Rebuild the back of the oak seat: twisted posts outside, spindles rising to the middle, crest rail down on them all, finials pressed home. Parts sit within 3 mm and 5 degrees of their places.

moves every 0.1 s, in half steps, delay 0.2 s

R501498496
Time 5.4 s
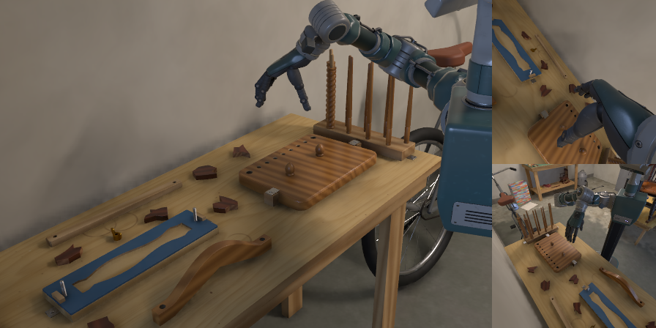C528 R518628555500600499407501536096t515488623i521606624m504606625r487607622l472604602e598615594

hold
R501500498i501500500r500489501l500498501
R501500498i502500500m501500500r500458494l502476507
Rm502500500r502436467l506446496
Rm502500500r503448447l507438468
Ri501500500r502476456l504462454
Rl502488462
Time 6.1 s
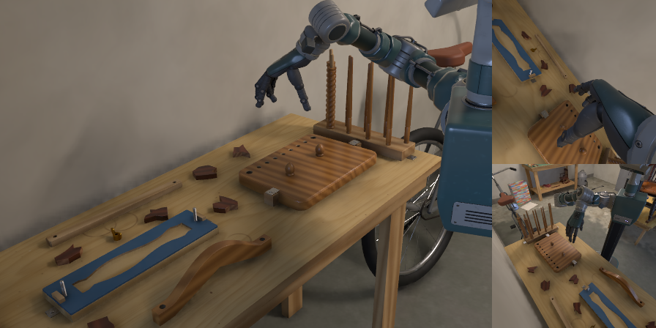C528 R518628555500600499407501536096t515488623i523605624m505606625r488564614l474578609e598615594

Rl500500484
Rr500501495l501500494
R501494496r500500498
R501480496r500500498e504482501
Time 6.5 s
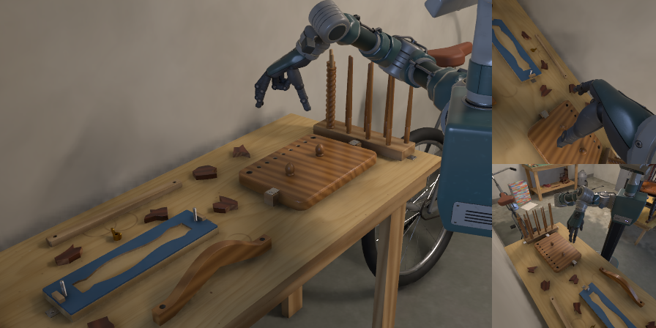C528 R518628555500600499407501536096t515488623i524605624m506606625r490540571l479539562e598615594

R501464498r500500498e504466501
R501450498r500500498e503456500
R503450497e500458500
R501450496e500456500
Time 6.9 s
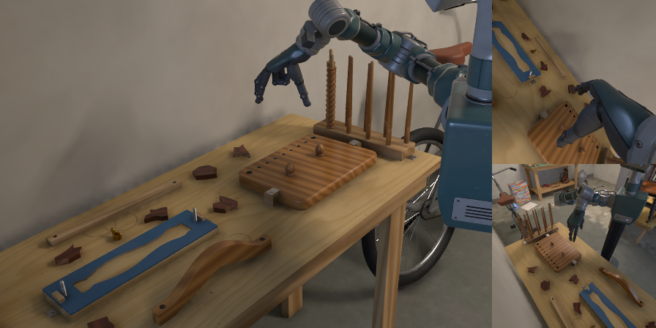C528 R518624555500600499407501536096t515488623i524605624m506606625r490540567l479539559e598611594

R500454497e503456500
R500460497e504460501
R503468497e507464501
R503480497e509476502
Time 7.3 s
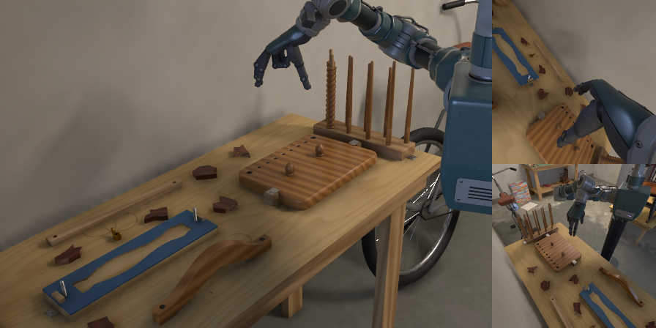C528 R518614555501600499407501536096t515488623i524605624m506606625r490540566l479539559e597602594

hold
hold
hold
hold
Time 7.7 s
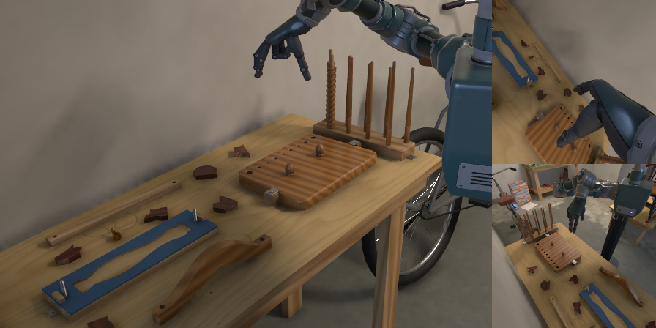C528 R518609555500600499407501536096t515488623i524605624m506606625r490540566l479539559e598597594

R501498496
B501500494
B504499481
B508498464
B512497449
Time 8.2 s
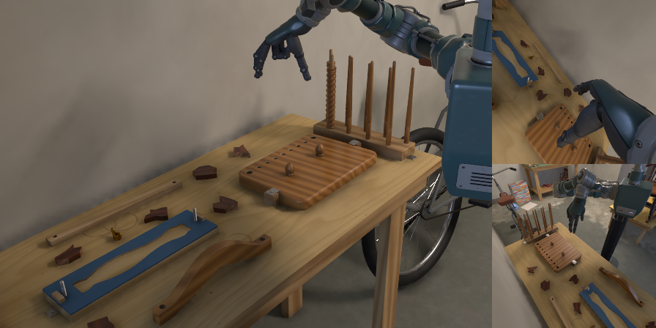C528 R519609555500600499407501536096t515488623i524605624m506606625r490540566l479539559e598597594

B514496437
B515496431
B516496430
B515496434
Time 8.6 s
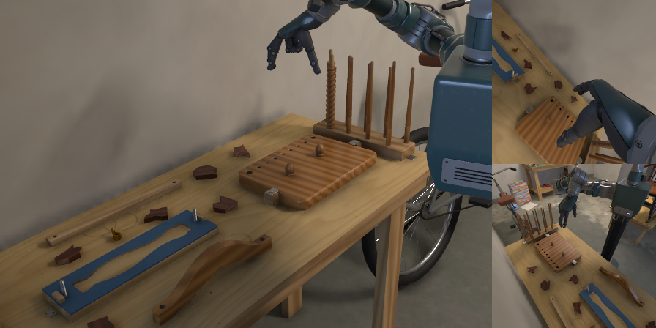C528 R528609570500600499413501549096t515488623i524605624m506606625r490540566l479539559e612597598

B513497441
B510497454
B506498469
B503499486
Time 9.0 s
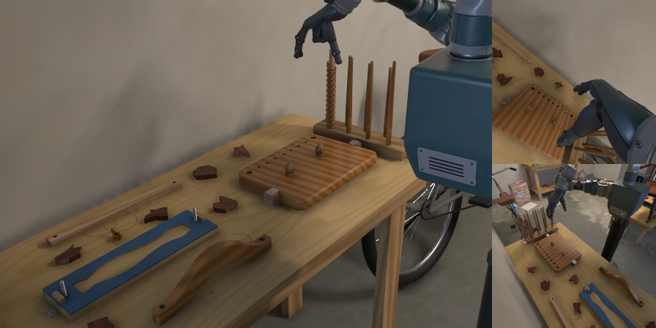C528 R544609589500600499424501565096t515488623i524605624m506606625r490540566l479539559e633597600

hold
hold
hold
hold
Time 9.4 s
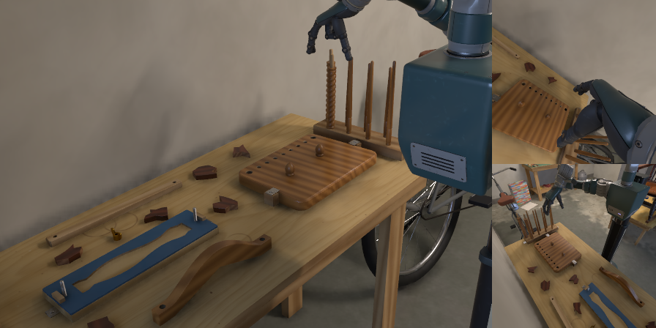C528 R550609594500600499428501569096t515488623i524605624m506606625r490540566l479539559e639597600

hold
E507502
E528507
E554514
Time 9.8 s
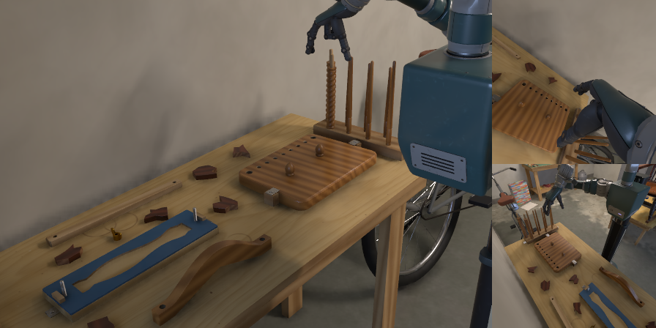C528 R550609594500600499427501569096t515488623i524605624m506606625r490540566l479539559e639597600

E572519
E570519
E548513
hold
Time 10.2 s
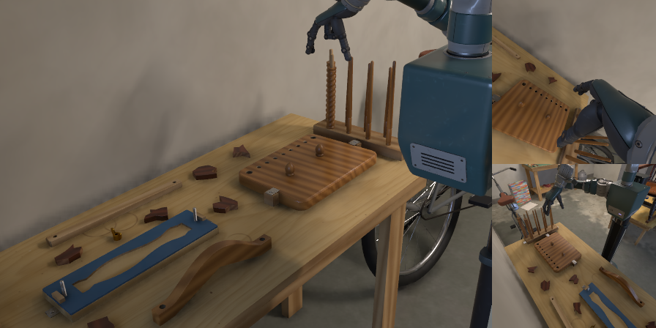C528 R550609594500600499427501569096t515488623i524605624m506606625r490540566l479539559e639597600

hold
hold
hold
hold
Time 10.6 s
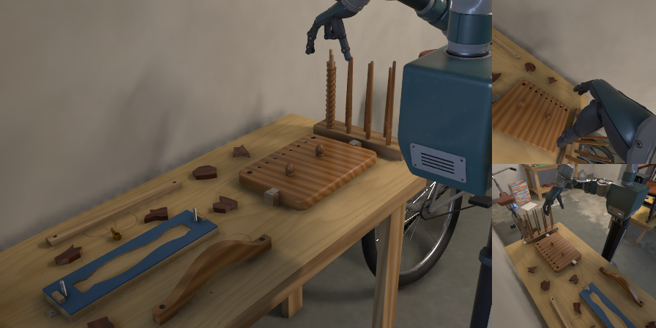C528 R550609594500600499427501569096t515488623i524605624m506606625r490540566l479539559e639597600

hold
R501486508t500503501i500494501m500497500
R506474525t500509501i500488501m500491500
R510472551500502500500t500512501i500486501m500488500
R515478575502504501500t500512500i500488500m500488500
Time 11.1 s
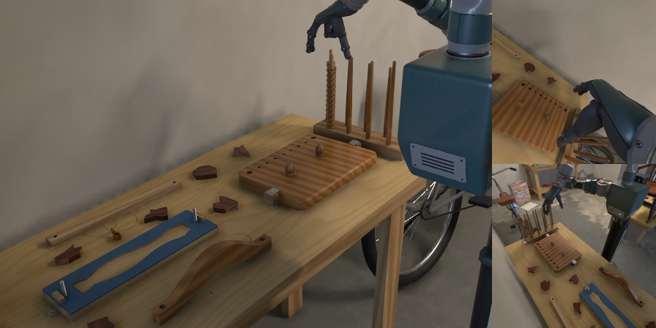C528 R550608596500600499427501569096t515489623i524602625m506605625r490540566l479539559e639597600

R519492592503506502500t500511500i500489500m500488500
R520504600503510502500t500512500i500489500m500488500
R520516600503514502500t500514500i500489500m500488500
R519526599503514502500t500511500i500495500m500489500
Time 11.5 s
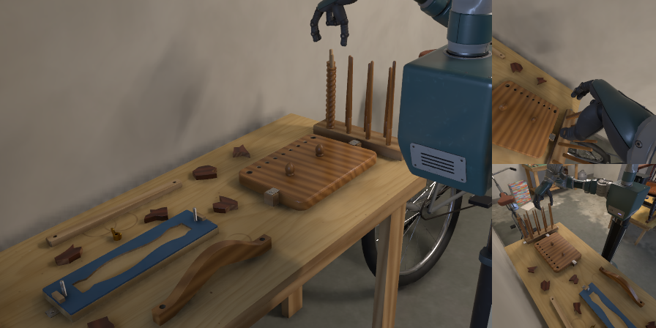C528 R553605613499600500430500571068t515504624i524585626m506589625r490540566l479539559e642596599

R520532597505514504500t500504500i500496500m500495500
R520534597505516504500t500503500m500496500
R518538593505516504500t500501500i500497500m500499500e507510498
R516542589504514501500t500508499i500495499m500496499r500501498l500501499e504510498
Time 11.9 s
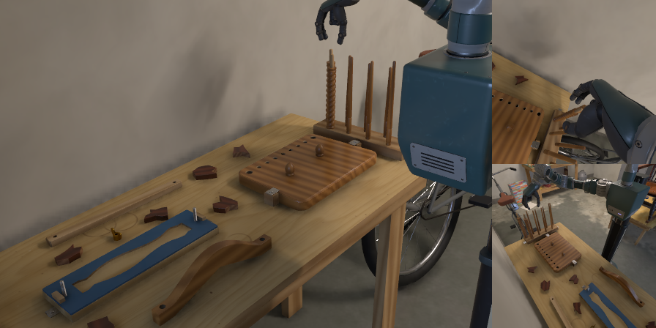C528 R558610634497600502438497578047t515516624i524577626m506578625r490540566l479539559e646599598

R515546575504510501500t500501500i500499500m500499500r500501500l500500501e504510498
R511550554503508502500i500502500l500500501
R506562528503506502500i500503500r500500501
R502576507502506501500m500501500
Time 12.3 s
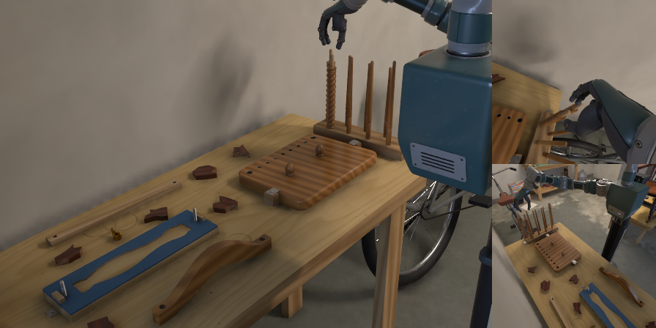C528 R561620653497600504445495583040t515520624i524574625m506575625r490541566l479539559e647601598

R500574497
R498564496
R500546497
R500530497
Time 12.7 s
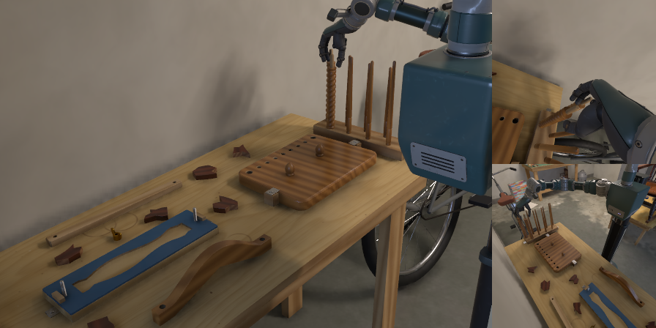C528 R561635655496600505448494585043t515518624i524576625m506576625r490540566l479539560e649605596

R500512497
hold
hold
R501498496
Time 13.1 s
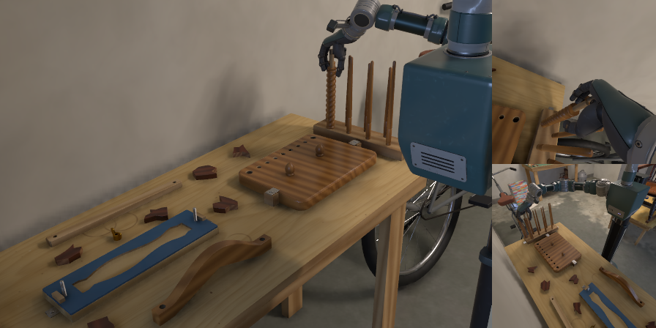C528 R561641655496600505448494585043t515518624i524576625m506576625r490540566l479539560e650607596

hold
Rt501509501i498497501m498496501
R500498497t500507501i499497501
Rt500507501i500497501m498496501
Rt500509500i500497501m499496501
Rt501510499i500497500m499495500
Rt501510499i500496500m500495499
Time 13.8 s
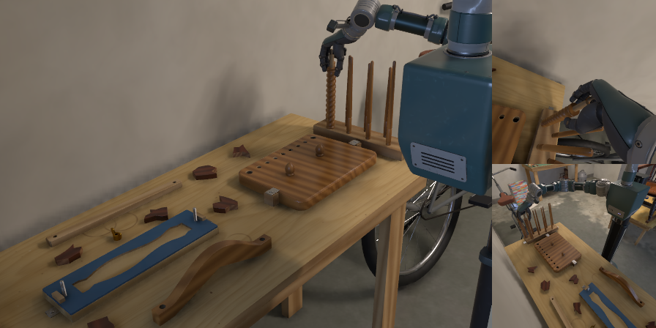C528 R561641655496600505448494585033t515525625i523574626m504573626r490540566l479539560e650607596

Rt502510499i500495500m500494499
Rt501510498i500497500m500494499
Rt501512497i499497500
Rt500514496i499496500m501494498
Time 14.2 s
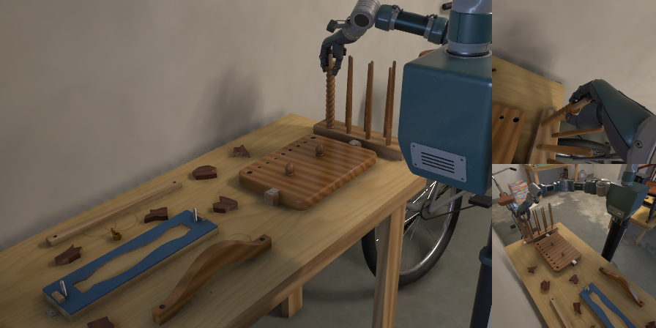C528 R561641655496600505448494585021t516534625i523571627m503568626r490540566l479539560e650607596

Rt499514496i499495500
Rt497515495
hold
hold
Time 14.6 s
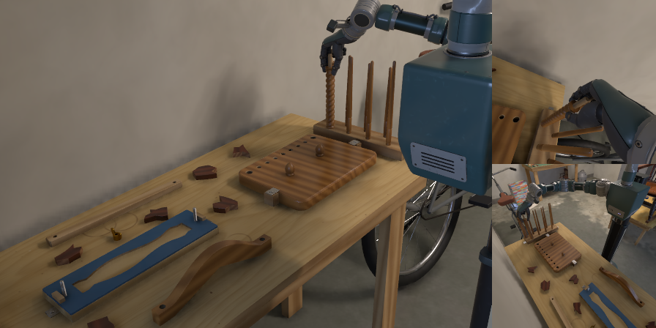C528 R561641655496600505448494585018t517536625i523572628m503568627r490540566l479539560e650607596

hold
R499498494
hold
R499498494
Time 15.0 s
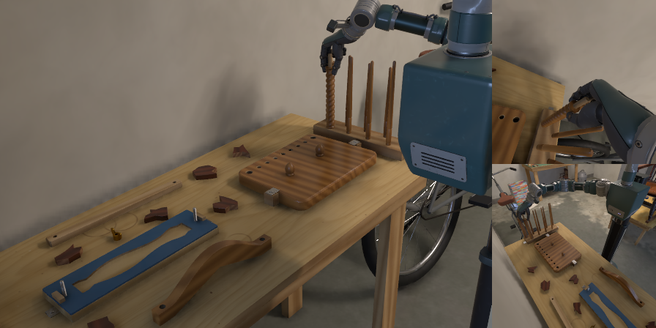C528 R561641655496600505448494585018t515537625i523572628m503569627r490540566l479539560e650607596

hold
hold
R501476496
R499454494
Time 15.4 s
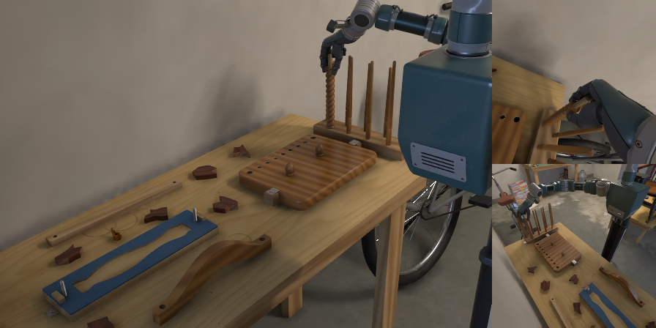C528 R561641655496600505448494585018t515537625i523572628m503569627r490540566l479539560e650607596

R498430493
R498422493500504500500
R491426485500508500500
R480442474501510498500e475482509
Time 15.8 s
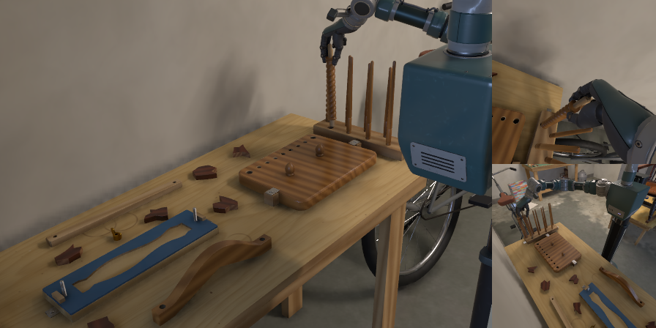C528 R561631654496600505448494585018t515537625i523572628m503569627r490540566l479539560e649605596

R459462452501514498500e467488510
R442480434501516498500e456496511
R441506430500514500500e454504510
R449526439500510500500
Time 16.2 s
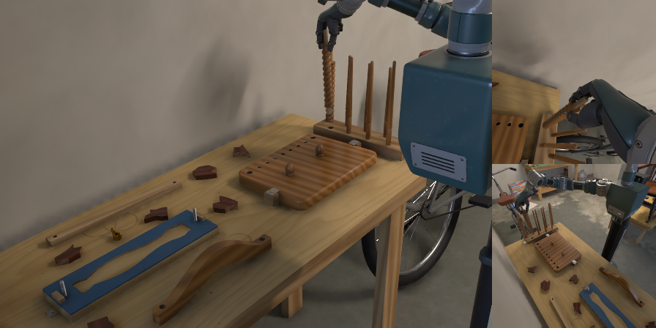C528 R555620648497600506455494589018t514537625i523572628m503569627r490540566l479539560e643602598

R468540457
R481542472
R493536487
R496526492
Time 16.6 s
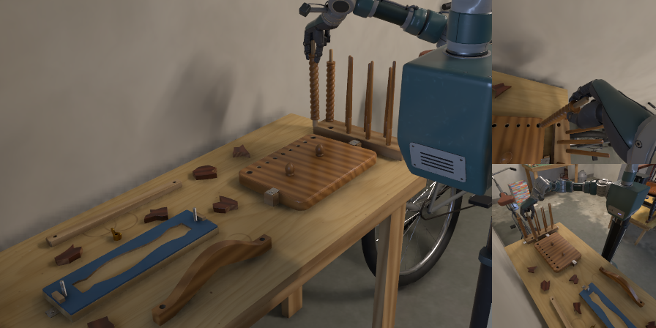C528 R546626637497600506461494592018t514537625i523572628m503569627r490540566l479539560e636604600

R498516496
R500508497
R500504497
R500502497
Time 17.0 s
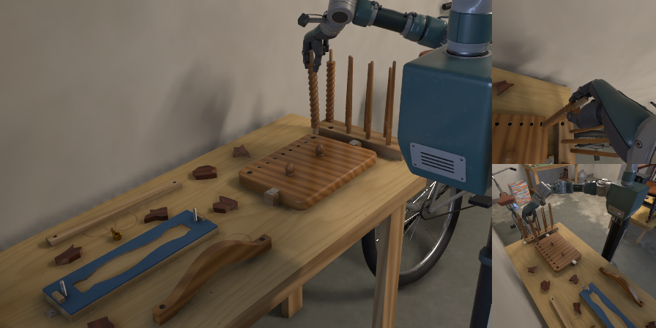C528 R545632636497600506461494592018t514537625i523572628m503569627r490540566l479539560e636606600

hold
R500500497
hold
hold
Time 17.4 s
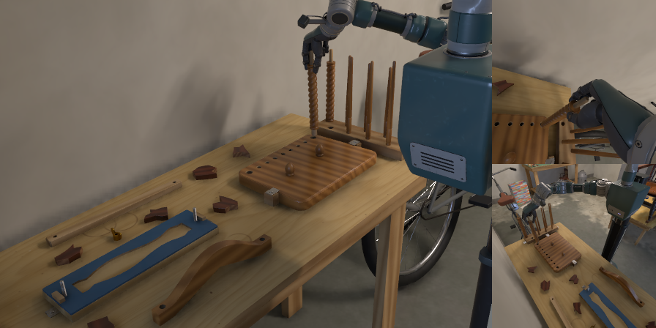C528 R545632636497600506461494592018t514537625i523572628m503569627r490540566l479539560e636607599

hold
R498498496
R495500496
R493502499
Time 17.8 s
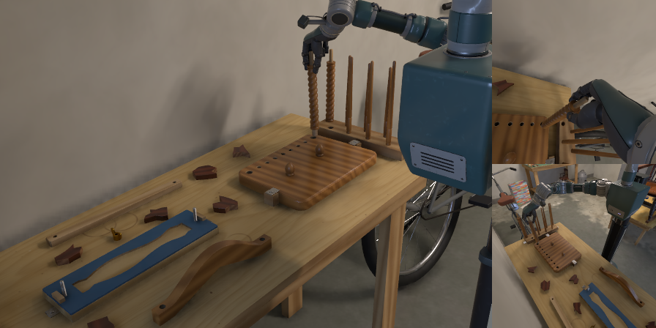C528 R545633636497600506461494592018t514537625i523572628m503569627r490540566l479539560e636607599

R494502501
R496500499
R497500498
R498504499
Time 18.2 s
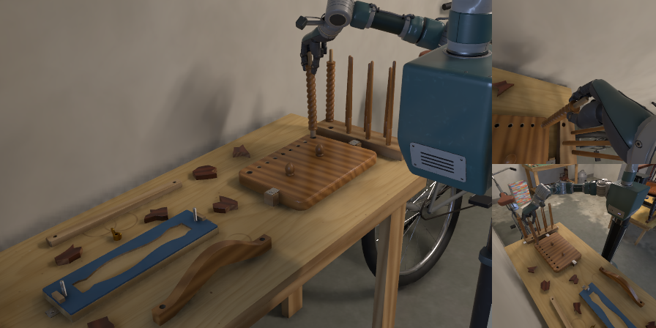C528 R544633637497600505461494592018t514537625i523572628m503569627r490540566l479539560e635607600

R500508497
R500508497
R501508496
R502508497502500501500
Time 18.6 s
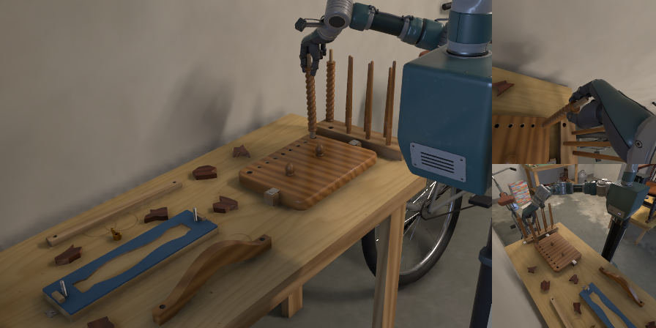C528 R544635637497600505461494592018t514537625i523572628m503569627r490540566l479539560e635608600

R505510497
R507510495500500503500
R505508494500500503500
R504508495500500503500
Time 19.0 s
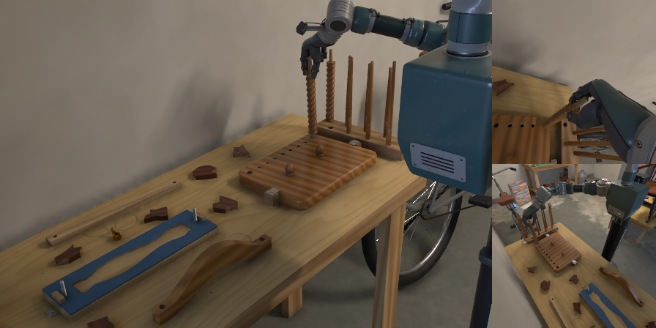C528 R544637637497600506461493592018t514537625i523572628m503569627r490540566l479539560e636608599

R505508497500500503500
R505510497500500503500
R504508495
R502506494502500501500
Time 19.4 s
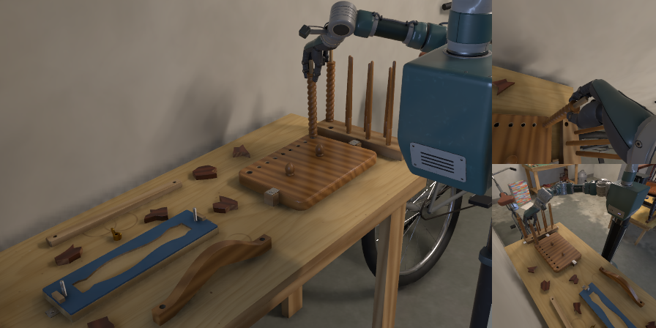C528 R545639636494600506461492592018t514537625i523572628m503569627r490540566l479539560e638609599

hold
hold
Rt498503499
R501498498t499501500i500497500m500497499
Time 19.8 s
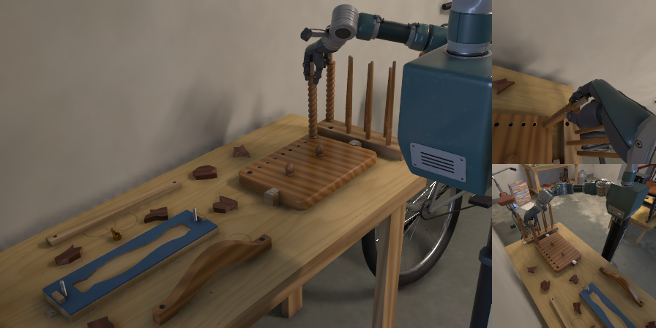C528 R546641636494600507461491592018t514537625i523572628m503569627r490540566l479539560e640610598

R501494498t500501500i500501500m500501500
R501476496t501501499
R499454494t501500499i500503500m500502500
R498432493500498500500t500499500i499503500m500502500e491476505
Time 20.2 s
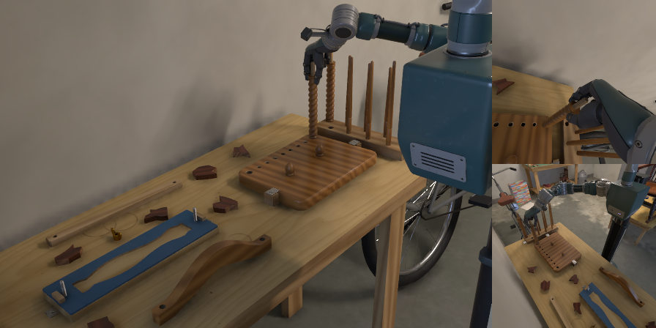C528 R546640636494600507461492592021t514534625i523572628m503569627r490540566l479539560e640610598

R500424497500494500500t500495500i500502499m500504500e491470505
R509430512501490498500t500488500i500503498m501508499e500474503
R519446530500486497500t501484500i501505498m502511499e507480501
R533466559500478497500i501503499m502507499e524486496
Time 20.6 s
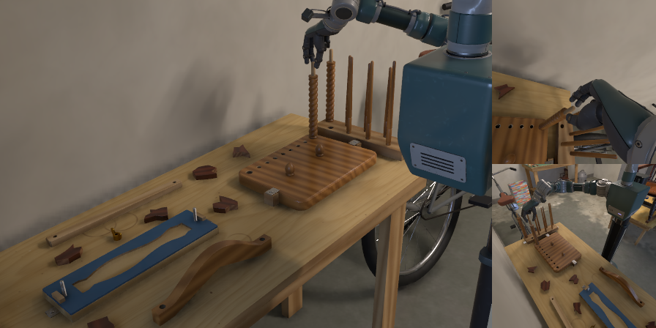C528 R546626636493600507459491591026t514532625i522575627m503573627r490540566l479539560e638605599

R545480582500472497500i501500499m502501499
R554492593500468497500m501497499
R554502593500466497500m501496500
R548512584501472498500t500500499
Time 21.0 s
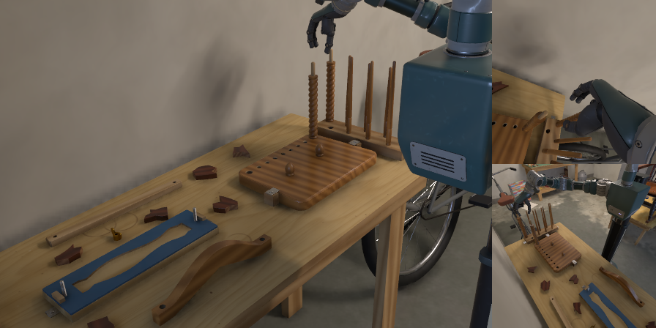C528 R553620650495600505444493582046t515518625i523577626m506580626r490540566l479539560e641602599

R539524567501478498500
R523542539501486498500
R510558516503492500500
R503568502503496500500
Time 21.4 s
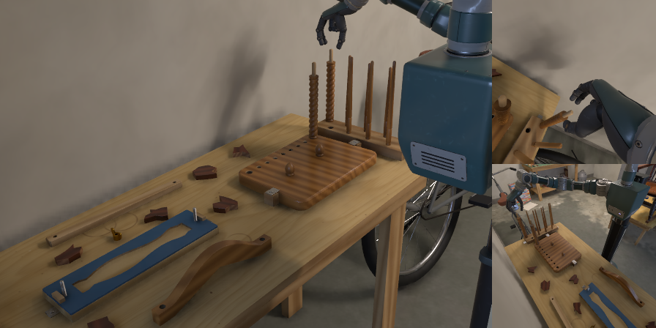C528 R563624667495600503429494570044t515518624i524576625m506577626r490540566l479539560e642602599

R502566497
R501552496
R500534497
R498514496
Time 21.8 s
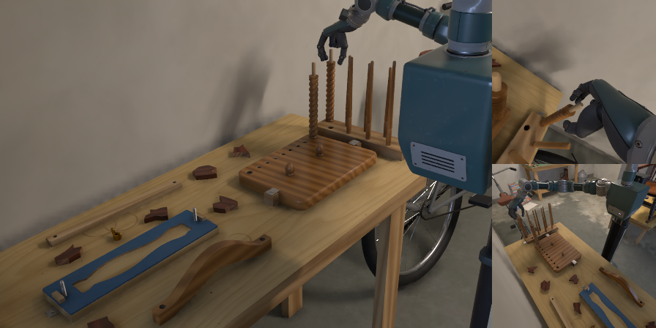C528 R563638669495600504427494568044t515518624i524576625m506577626r490540566l479539560e644607598

R499504494
hold
hold
hold
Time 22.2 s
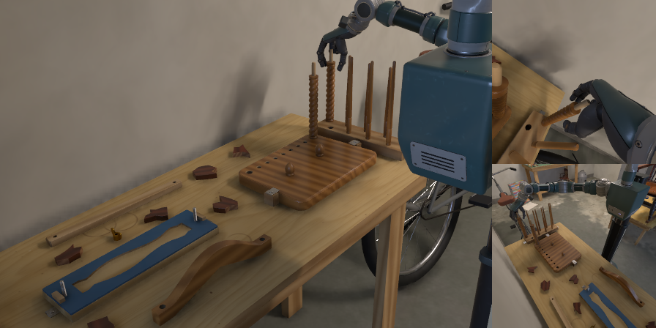C528 R563641668495600504427494568044t515518624i524576625m506577626r490540566l479539560e645608597

Rt501507501i498497501m498495500
Rt499506501i499497501m498496501
Rt499507501i500497501m498496501
Rt500508500i500497500m499496500
Rt501509500i500497501m499495500
Rt501509500i500497501m499495500
